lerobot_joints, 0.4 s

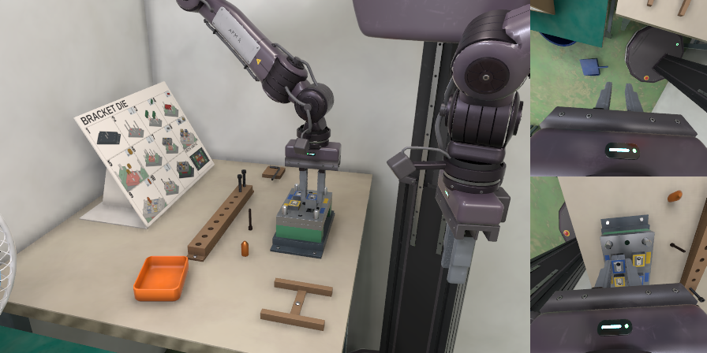R joints 20 72 -103 131 -14 -57 84, 94 -212 108, -1 1 -100, 38 -93 -1, 24. L joints 86 37 -124 124 -60 -22 111, 299 139 185, 1 0 -100, -86 -50 0, 24. Torso joints 909. Camera 841 251 531, -72 -57 -39, -62 79 -1
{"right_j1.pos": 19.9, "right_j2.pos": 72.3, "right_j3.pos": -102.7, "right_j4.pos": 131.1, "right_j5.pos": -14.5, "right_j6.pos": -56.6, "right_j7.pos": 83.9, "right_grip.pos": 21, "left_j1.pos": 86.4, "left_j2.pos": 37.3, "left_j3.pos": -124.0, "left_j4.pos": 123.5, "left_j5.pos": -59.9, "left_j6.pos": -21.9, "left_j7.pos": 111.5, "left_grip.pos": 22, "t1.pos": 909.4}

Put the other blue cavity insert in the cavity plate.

{"right_j1.pos": 19.7, "right_j2.pos": 71.7, "right_j3.pos": -102.3, "right_j4.pos": 129.8, "right_j5.pos": -15.3, "right_j6.pos": -55.5, "right_j7.pos": 84.6, "right_grip.pos": 1, "left_j1.pos": 86.4, "left_j2.pos": 37.3, "left_j3.pos": -124.0, "left_j4.pos": 123.5, "left_j5.pos": -59.9, "left_j6.pos": -21.9, "left_j7.pos": 111.5, "left_grip.pos": 22, "t1.pos": 909.4}
